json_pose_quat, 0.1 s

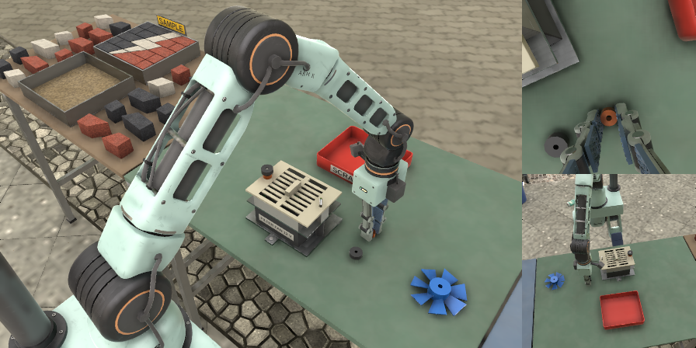R 537 -110 23, 1 0 -100, 99 -14 1, 19. Base. Camera -88 -404 812, 52 52 -68, 67 -74 -6
{"arm": {"position": [0.537, -0.110, 0.023], "rotation": [0.002, 0.755, 0.656, 0.002], "gripper": 0.019}, "base": [0.000, 0.000, 0.000]}

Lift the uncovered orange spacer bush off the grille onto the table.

{"arm": {"position": [0.537, -0.109, 0.022], "rotation": [0.001, 0.754, 0.657, 0.001], "gripper": 0.035}}
